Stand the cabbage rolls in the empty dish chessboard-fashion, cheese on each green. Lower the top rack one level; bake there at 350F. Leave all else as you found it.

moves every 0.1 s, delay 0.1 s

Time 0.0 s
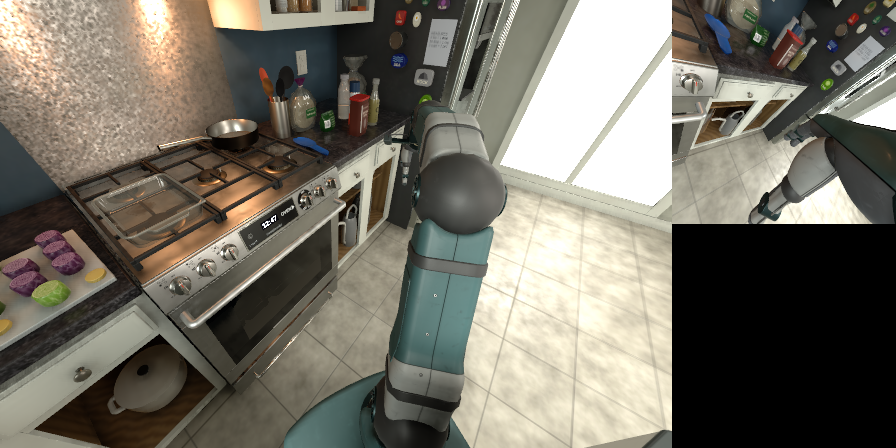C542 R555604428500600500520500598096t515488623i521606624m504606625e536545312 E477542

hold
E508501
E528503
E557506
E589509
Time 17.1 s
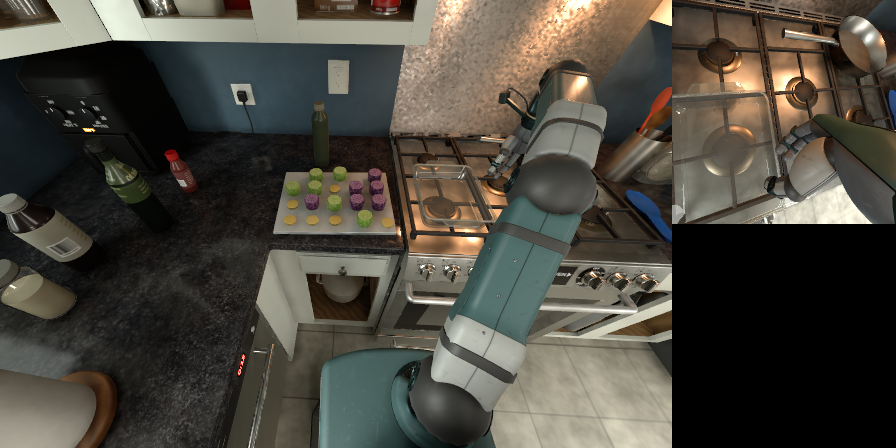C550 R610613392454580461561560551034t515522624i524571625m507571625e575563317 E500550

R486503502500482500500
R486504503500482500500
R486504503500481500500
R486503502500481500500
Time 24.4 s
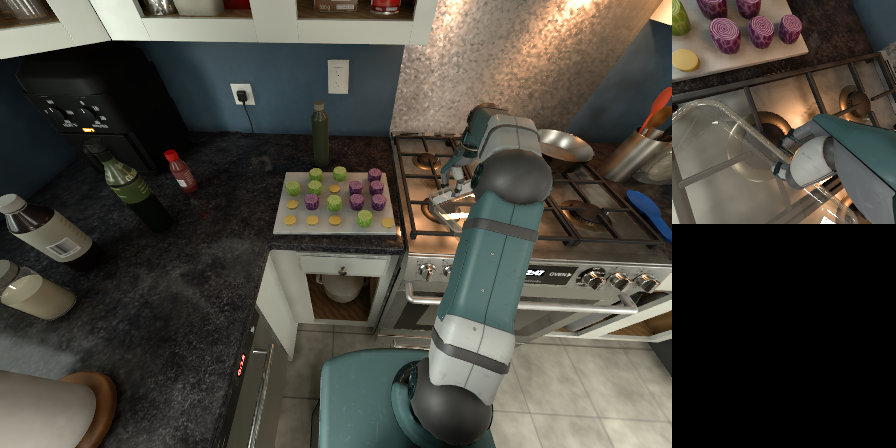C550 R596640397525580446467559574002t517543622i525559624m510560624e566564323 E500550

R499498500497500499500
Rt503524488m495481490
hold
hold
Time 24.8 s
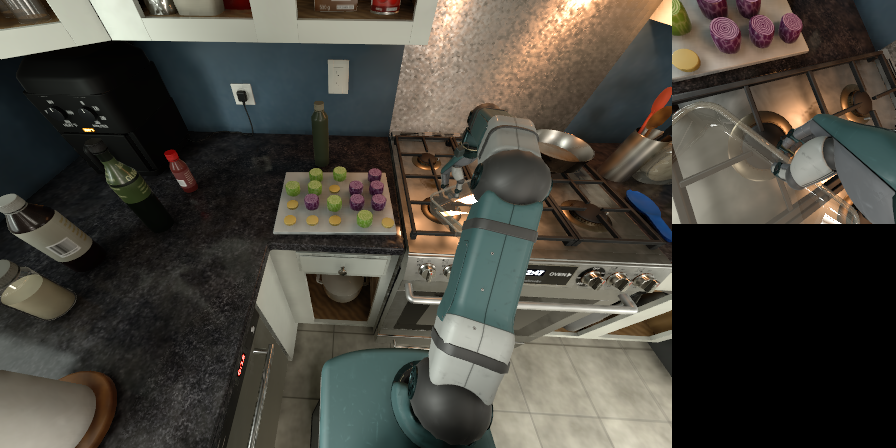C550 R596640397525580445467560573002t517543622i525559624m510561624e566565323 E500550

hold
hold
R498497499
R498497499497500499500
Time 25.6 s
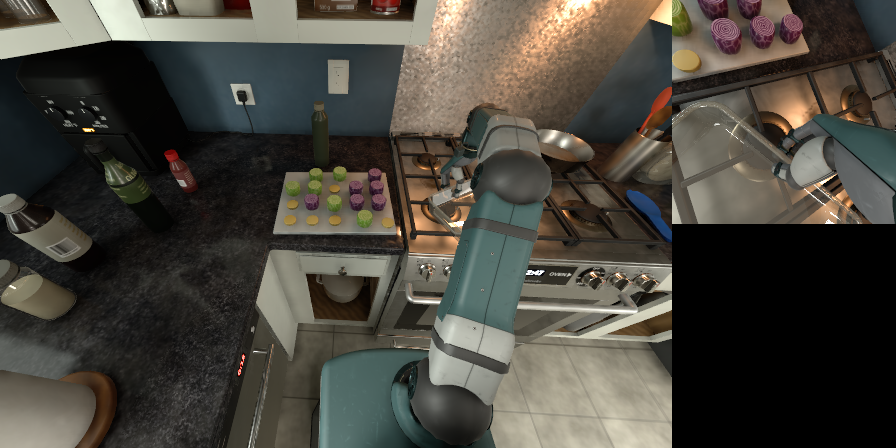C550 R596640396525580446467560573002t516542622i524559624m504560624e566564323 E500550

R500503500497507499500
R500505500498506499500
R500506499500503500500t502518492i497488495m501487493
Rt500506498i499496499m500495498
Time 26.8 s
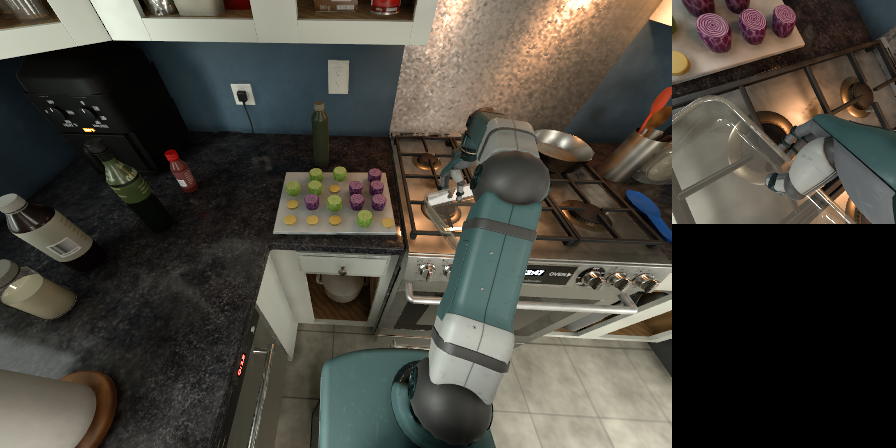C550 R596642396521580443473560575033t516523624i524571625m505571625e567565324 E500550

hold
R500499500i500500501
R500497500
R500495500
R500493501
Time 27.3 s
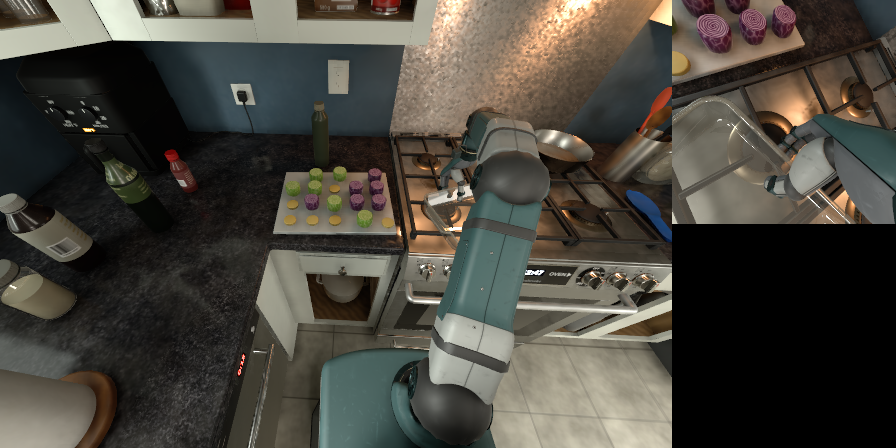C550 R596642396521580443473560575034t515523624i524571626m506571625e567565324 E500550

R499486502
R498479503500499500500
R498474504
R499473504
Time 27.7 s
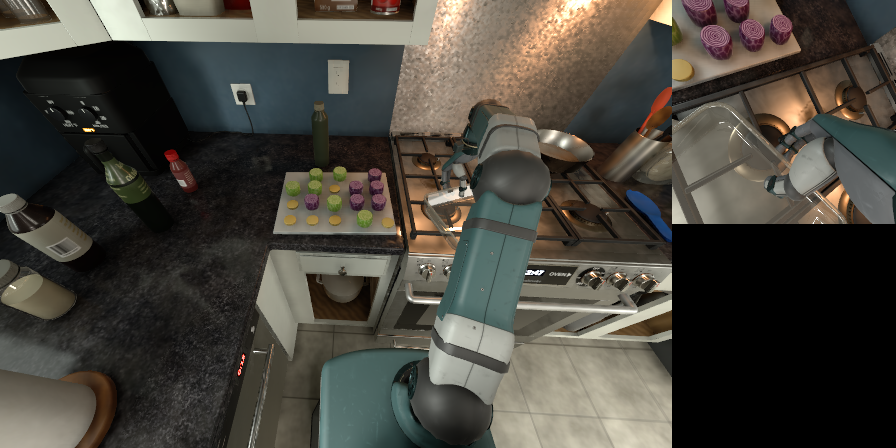C550 R596636397521580444472560575034t515523625i524571626m506571625e566565323 E500550

R499474504
R498476504
R499485502500499500500
R500495501
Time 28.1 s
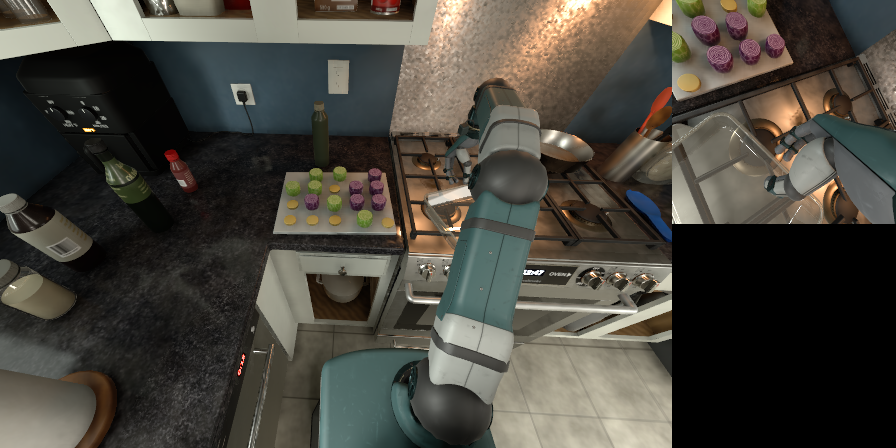C550 R595625399521580444472560575034t515523625i524571626m506571625e566566324 E500550

hold
hold
hold
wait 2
R501501501
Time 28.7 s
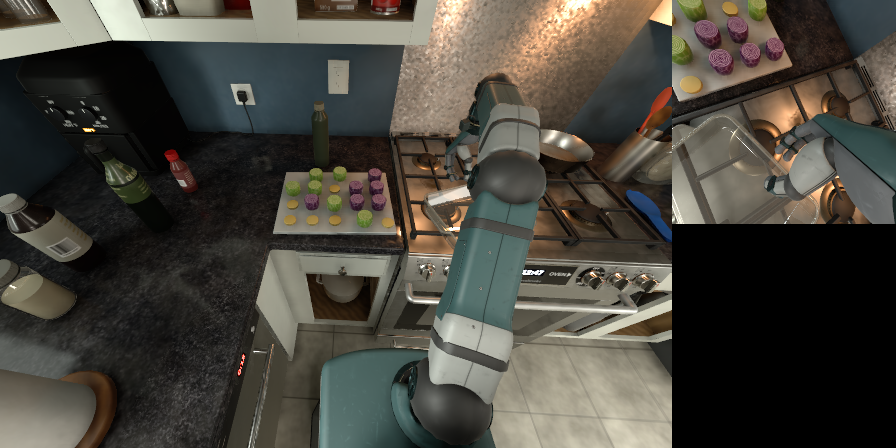C550 R595624399522580444471560575034t515523625i524571626m506571625e566566324 E500550

hold
hold
hold
R502512498500502500500
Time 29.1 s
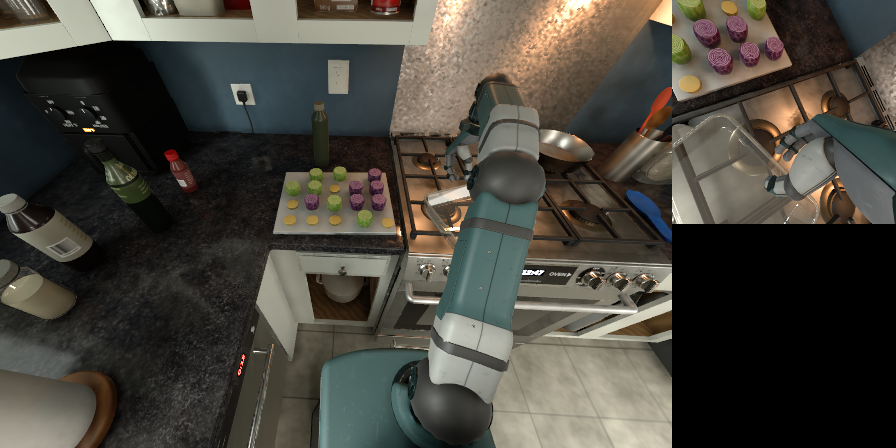C550 R595624400522580444471560575034t515523625i524571626m506571625e566566325 E500550

R503524496500503500500
R504529496500502500500
R503526496500501500500
R502524496500501500500
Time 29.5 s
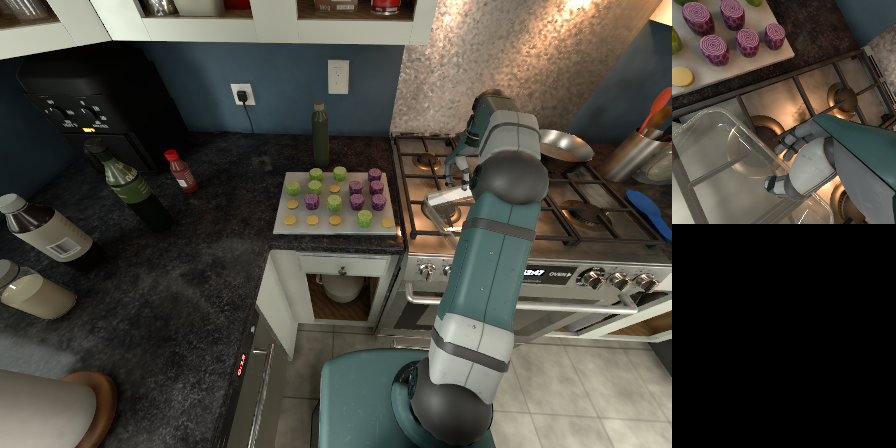C550 R596633398520580443474560575034t515523625i524571626m506571625e567566324 E500550

R501521496t500505500i500493499m500496500
R501514498
R500506499t500505500i500494500m500496500
R500503499t500505500i500496500m500496500
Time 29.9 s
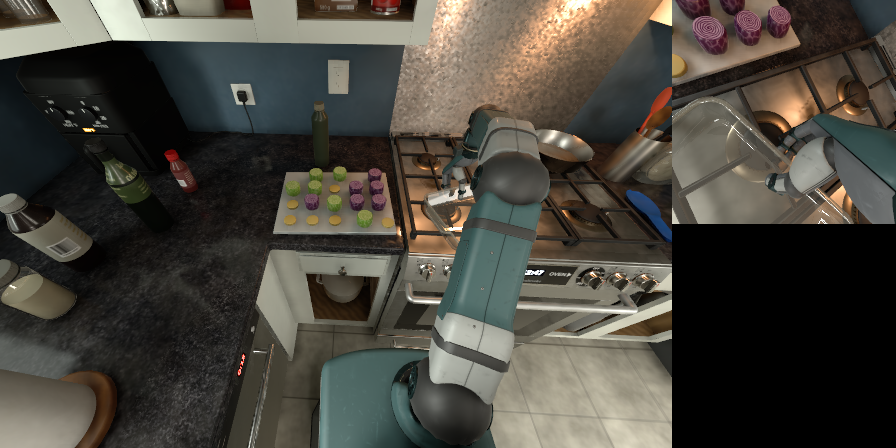C550 R597641397519580443474560575024t516527625i524565625m506568625e567566324 E500550

R500502499t499504500i500496500m500496500
R500502499t499504500i500495500m500496500
R500502500t500505500i499500500m500496500
R501502499t500505500i500501500m500496500
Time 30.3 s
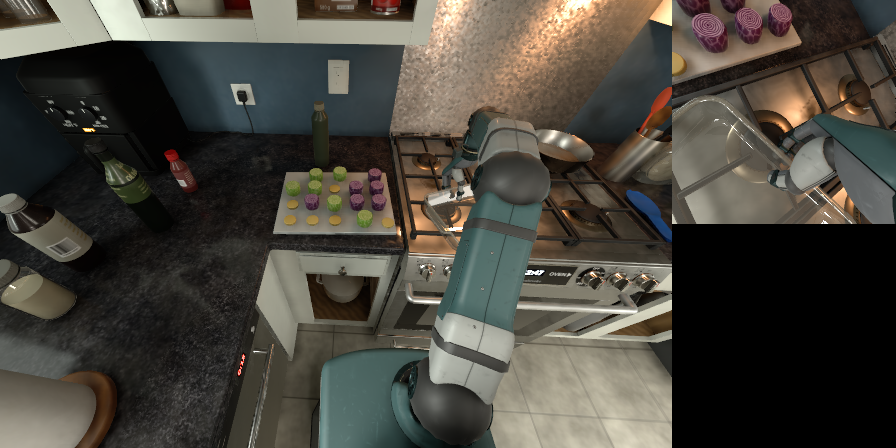C550 R597642397519580443474560575015t515532625i524561626m506563625e567566324 E500550

R501503499t500505500m500496500
Rt500505500m500496500
Rt500505500m500501500
Rt501512495i499493498m500495497
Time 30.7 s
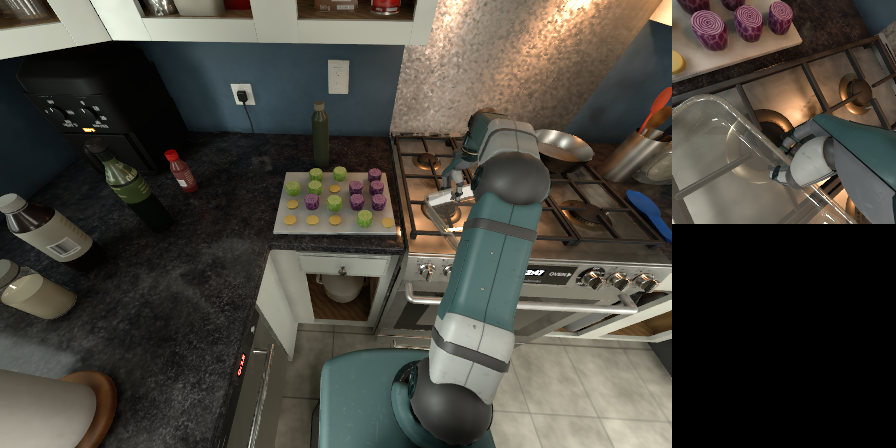C550 R597643397519580443474560576010t515536625i524563626m506560625e567566324 E500550

Rt503525488i498487495m500488494
Rt505533482i497482493m499482491
Rt504528485
Rm499482491
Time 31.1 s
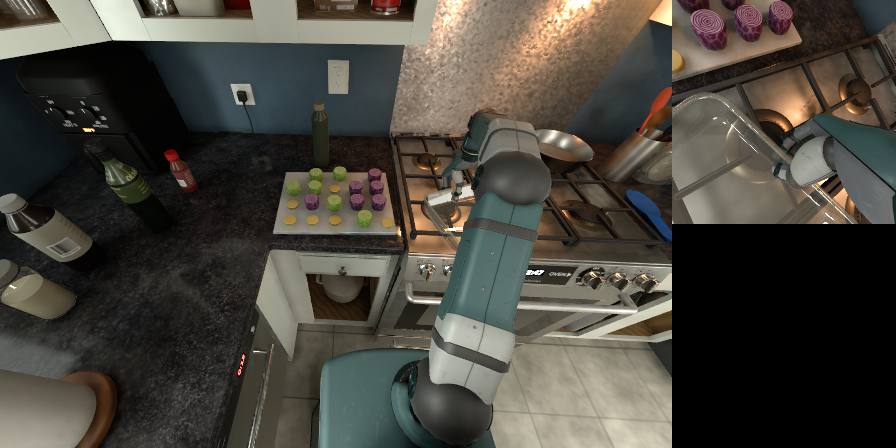C550 R597643397520580444474560576002t516542622i524559624m506560624e567566324 E500550

hold
R499499500
R499494500
R499488500498499501500
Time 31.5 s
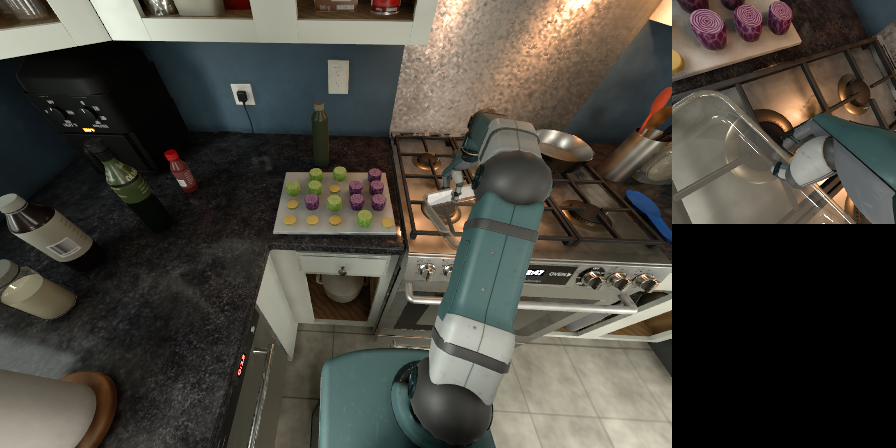C550 R597643397520581444474559576002t517542623i524559624m510559624e567565323 E500550

R498488499498495501500
R496493499498492501500
R496497500498493501500
R497501501498496500500
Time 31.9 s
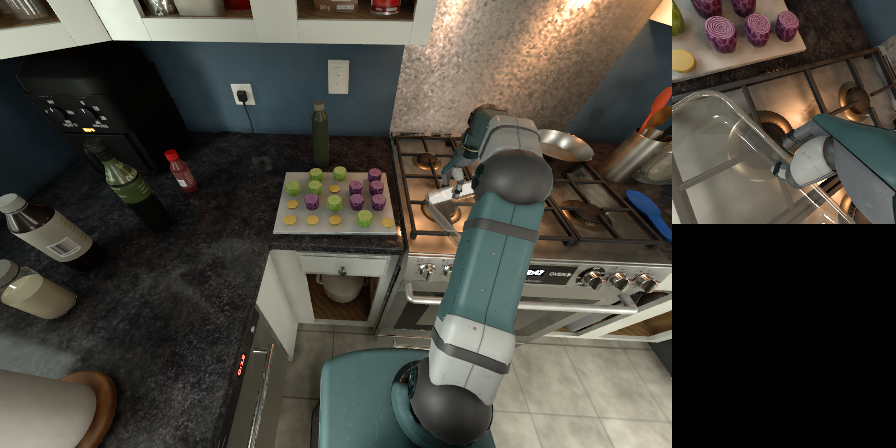C550 R596640397524580446469559574002t517542623i524559624m510559624e566564323 E500550

R498504500497498500500
R499508498498499501500t502521490i498489496m495486494
R500505499499500500500t501508497i499496499m498495498
Rt501499500i500501500m501501500
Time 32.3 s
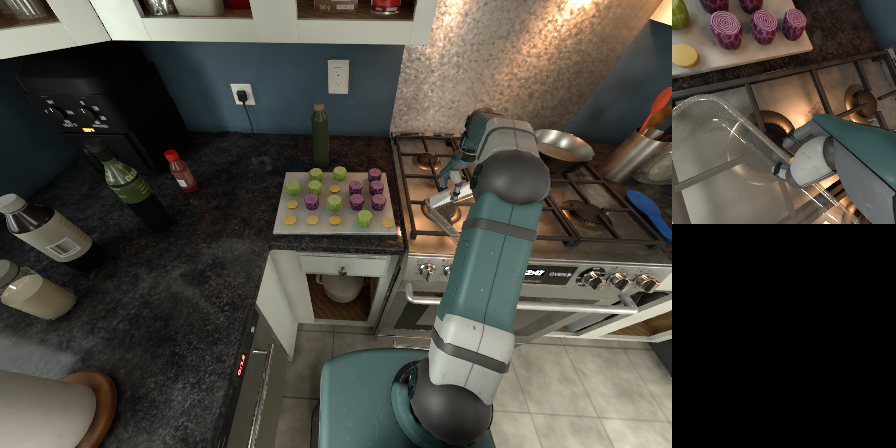C550 R596643397526580446467559573003t516541623i524559625m508559624e566565323 E500550

Rt501497500i500503500m503503500
Rt500496500i500505500m502505500
Rt499484501i500513500m500513501
Rt499482501m499510501
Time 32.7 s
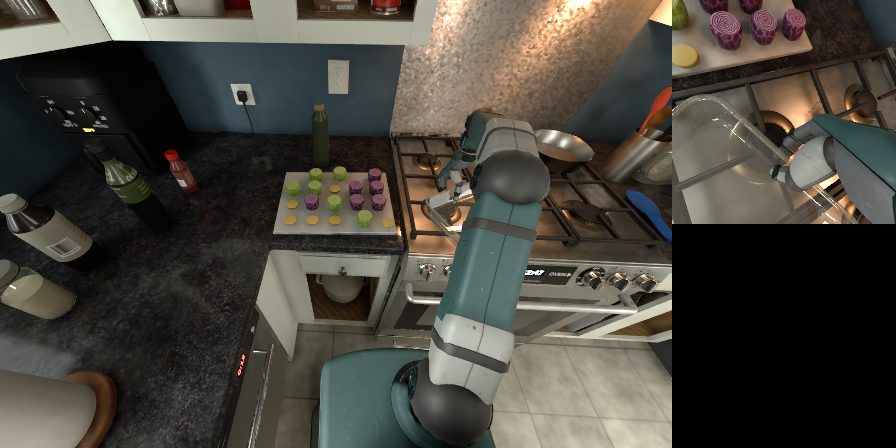C550 R596643397525580446467560573011t517537623i524563625m511563624e566565324 E500550

Rt499488501i500506500m497506501
hold
Rm497501501
Ri500501501m498500500
R500499500
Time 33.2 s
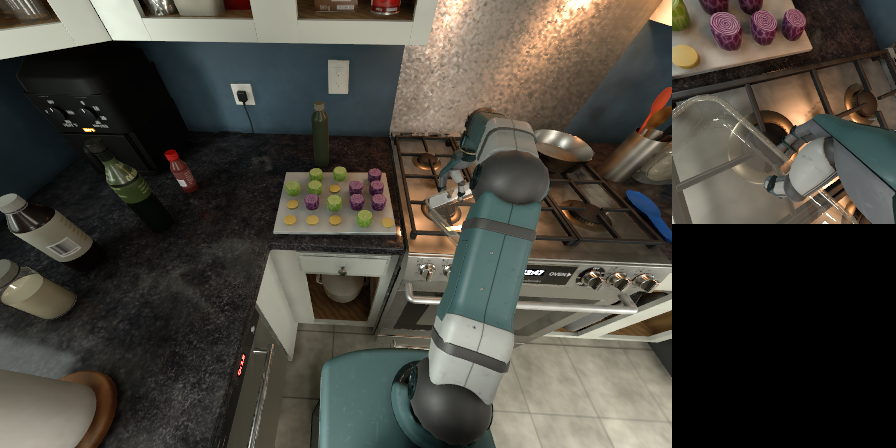C550 R596642397525580446466560573034t515522624i524570625m507572625e566565324 E500550

R500497500
R500495500
R500493501
R499486502
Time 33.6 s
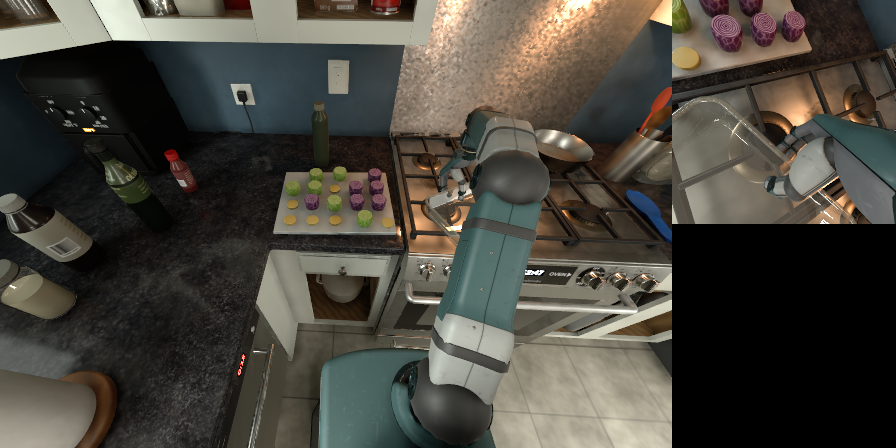C550 R596641397525580445466560572034t515522624i524572626m506572625e566565324 E500550

R498479503500499500500
R498475504
R498474504
R498474504
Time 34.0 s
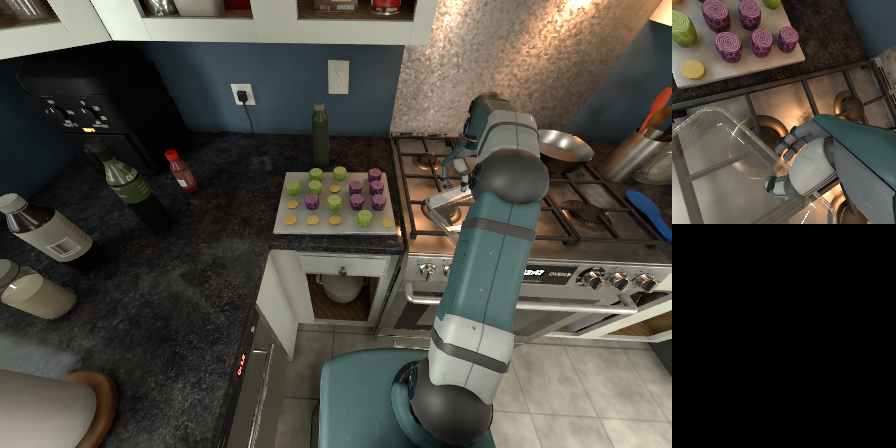C550 R595631398526580446466560572034t515522624i524572626m506572625e566565324 E500550

R498475504500499500500
R499485502
hold
hold
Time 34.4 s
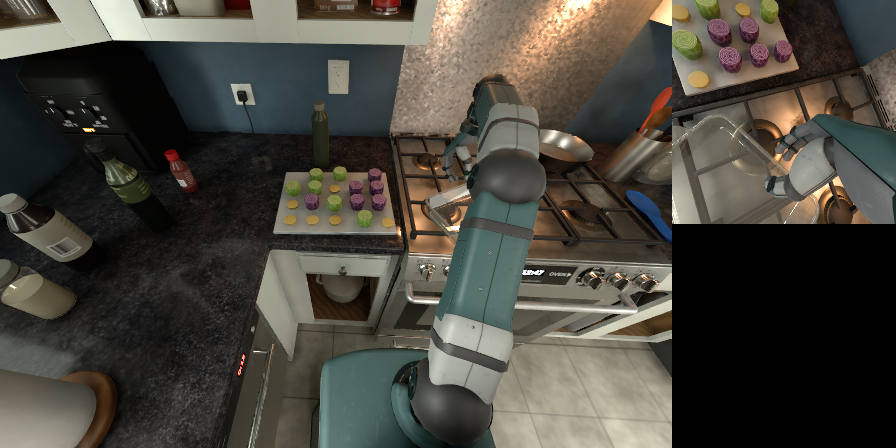C550 R595624399526580446465560572034t515522624i524572626m506572625e565565324 E500550

R500500500
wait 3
Rt499496501i499505501m500496498
Rt499486502i497516502m499483487
Rt500475501i495524501m499476471
Rt500472498i493525497m500478457
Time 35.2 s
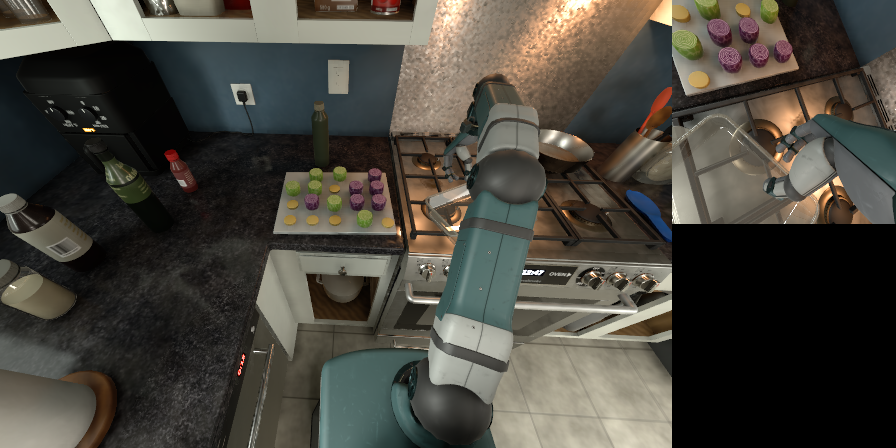C550 R595624399526580446465560572039t515517625i523578627m506565621e565565324 E500550

Rt501479497i494518496m501489468
Rt500489497
Rm501499494
Rm500500495
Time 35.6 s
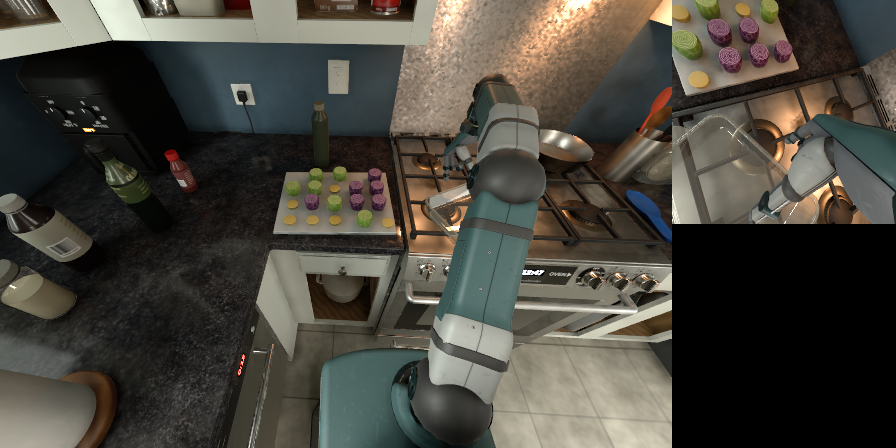C550 R595624399526580446465560572069t515489623i516603625m506543579e565565324 E500550

hold
hold
hold
hold
R483501500503500499500t500517501i500487501
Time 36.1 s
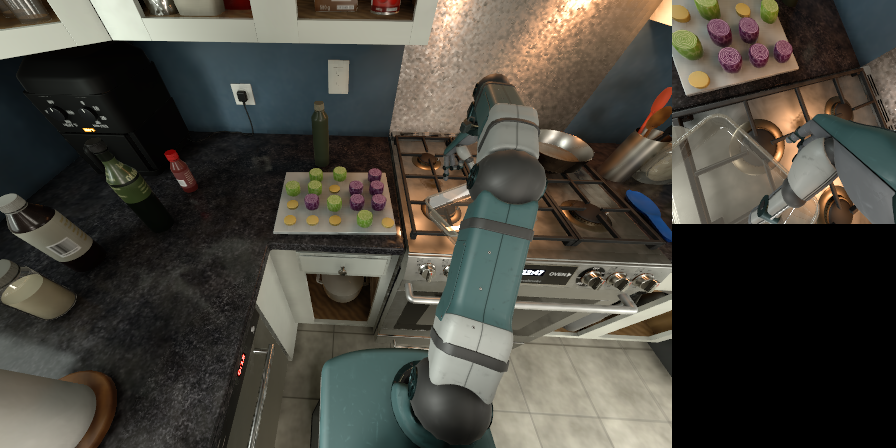C550 R595624399526580446465560572071t515488623i515604624m506543574e565565324 E500550

R464502499507499498500
R451502497509499498500t500515501i500488500
R447502497510499498500i500491500
R446503498511498499500t500505500i500495500
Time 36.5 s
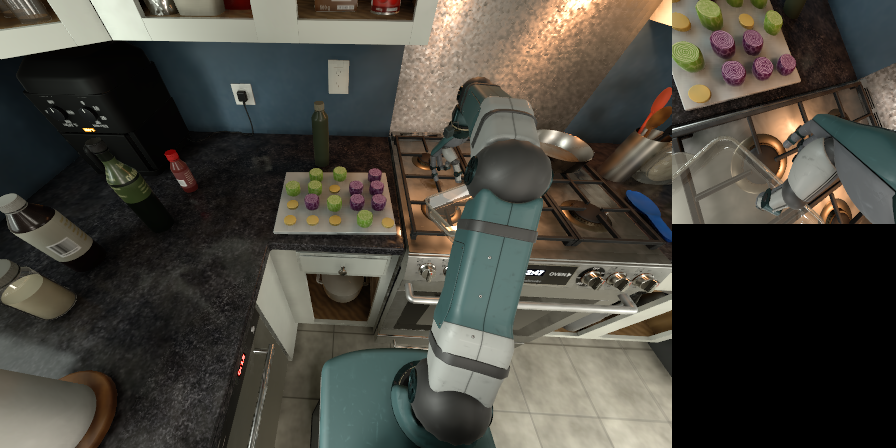C550 R582625399529583453466555576048t515504624i515591625m506543574e559556318 E500550

R445503498511498500500t500506500i500497500
R444503498511498500500t501515499i501489500m500500498
R445504498511497501500t500505500i500494500m500501500
R445504498511497502500t500496500i499501500m500500501
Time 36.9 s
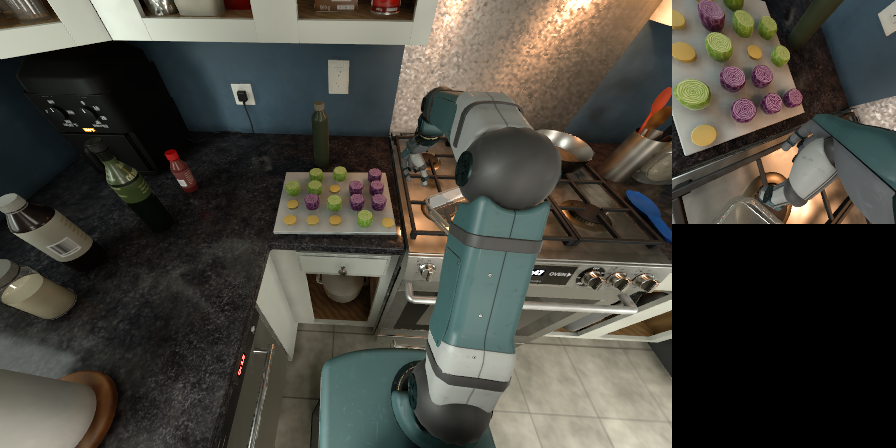C550 R559627399530590468464542583035t515513624i516583626m506543574e548547307 E500550

R444503498511498503500
R444503498510498504500t500495500
R444504498510497504500
R444504497510497505500
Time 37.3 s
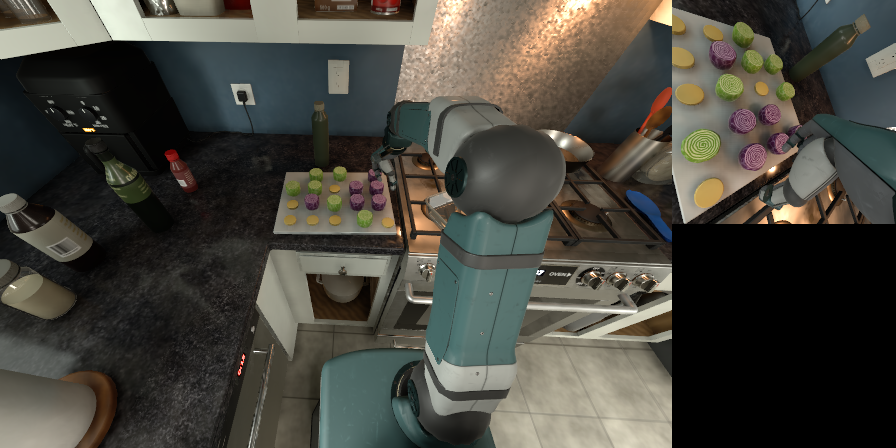C550 R536628399528595484459527587039t515510624i515584626m506543574e542542300 E500550

R444504497510497506500
R444504497510497506500
R447506497509497507500
R457513498507497506500
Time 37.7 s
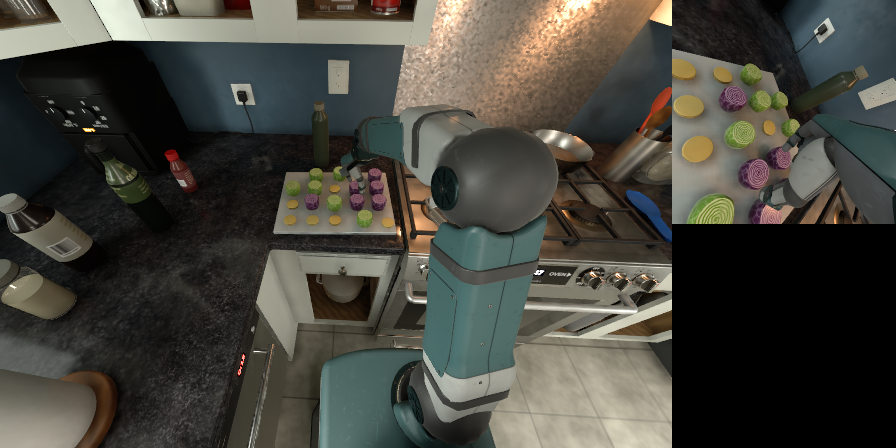C550 R512630398521598499453510588039t515510624i515584626m506543574e536541296 E500550

R469519499505498504500
R483514499503499503500
hold
hold
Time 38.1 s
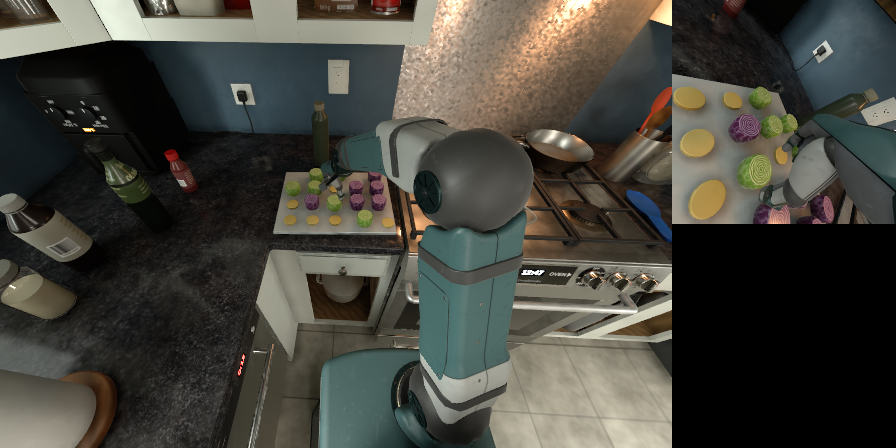C550 R499636398514599508450500587039t515509624i515584626m506543574e533542296 E500550

R499500500
hold
R500500500
hold
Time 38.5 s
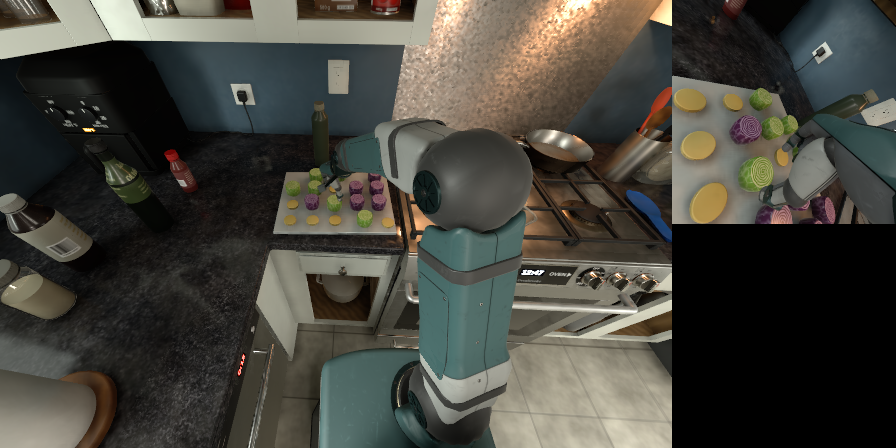C550 R498636398514599508450500587039t515509624i515584626m506543574e532542297 E500550

hold
R500509500
R500518500
R500521500
R500519500
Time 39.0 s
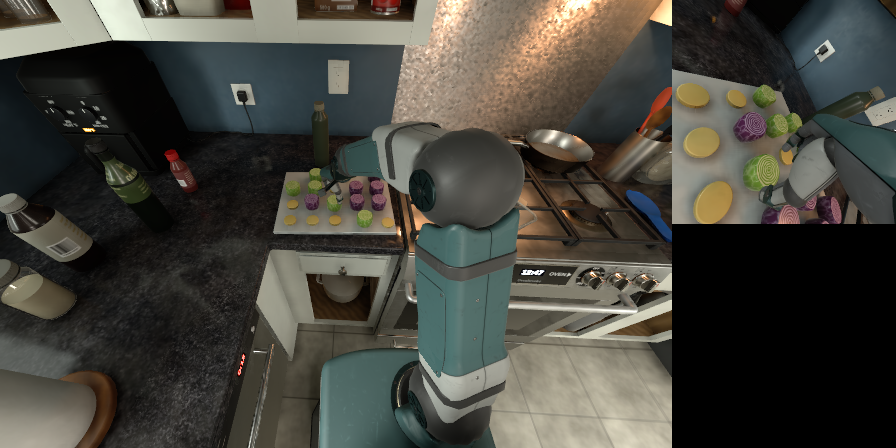C550 R498641398514599508450500587039t515509624i515584626m506543574e532543298 E500550

R500517500
R500515500
R500509500
hold
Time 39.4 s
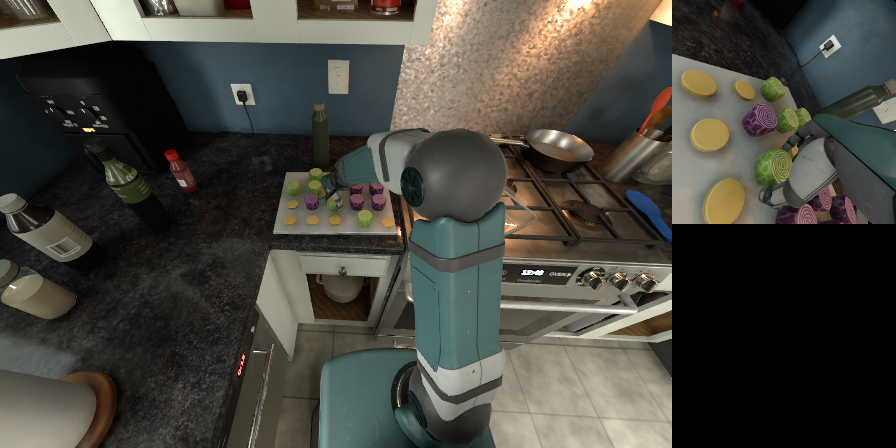C550 R498648398514599508450500587039t515509624i515584626m506543574e531545302 E500550

hold
Rt500506500i500496500
hold
Rt500506500i500495500
Rt500504500i500495500
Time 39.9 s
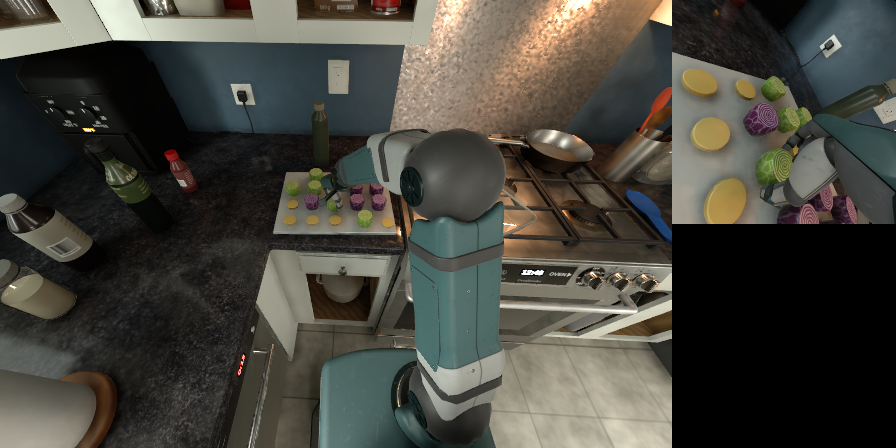C550 R498648398514599508450500587034t515513624i515581626m506543574e531545302 E500550

Rt500503500i500495500
Rt500503500i500498500
Rt500502500i500497500m500500499
Rt501506499i501493499m500500497
hold
Rt501507499i501492499m500500497
Rt500507499m500500497
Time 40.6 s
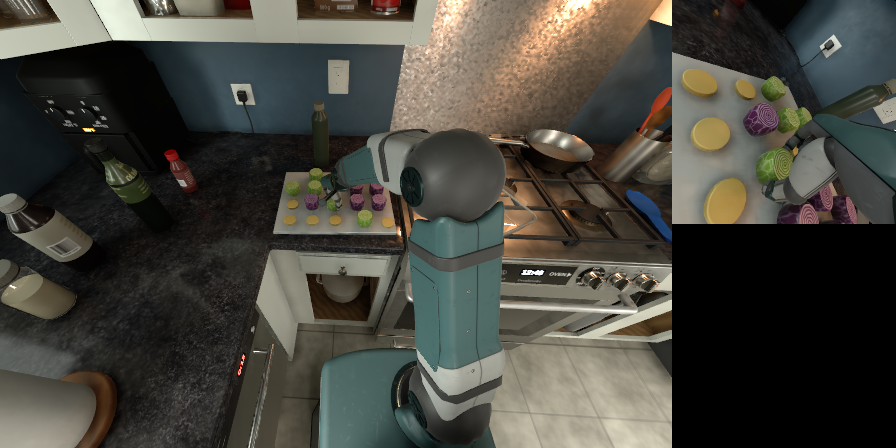C550 R498648398514599508450500587028t515517624i515576625m506543571e531545302 E500550

Rm500500497
Rm500500497
R500497500
R500481500m500500497
R501463500
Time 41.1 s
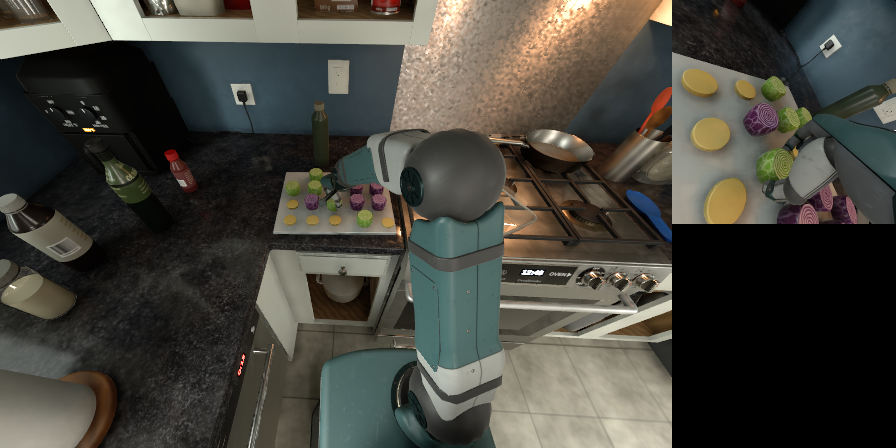C550 R498648398514599508450500587026t515518624i515575625m506543568e531545302 E500550

R502450499
R506447497500501500500t500507499i500494499m500501498
R520455491500504500500
R536467484499506500500
